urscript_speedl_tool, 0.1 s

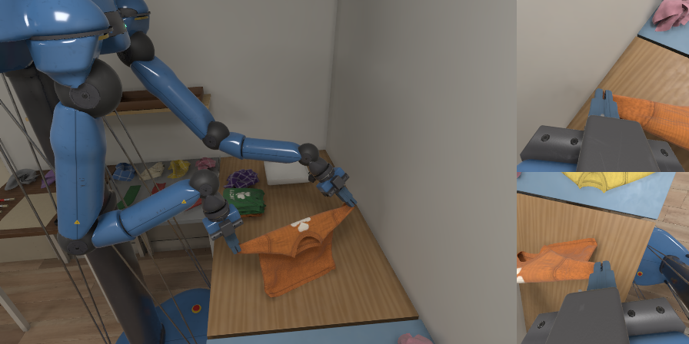R -96 634 619, 27 96 -5, -87 22 -44, 2. L 284 636 811, 65 72 -25, -72 47 -51, 3. Camera 895, -2 53 85, 100 5 0

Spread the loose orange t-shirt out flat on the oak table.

speedl(in_tool([-0.124, 0.010, 0.063, -0.04, -0.04, 0.00]), a=5) # right
rq_move(255) # right
speedl(in_tool([-0.139, 0.027, 0.006, -0.05, -0.16, 0.00]), a=5) # left
rq_move(255) # left
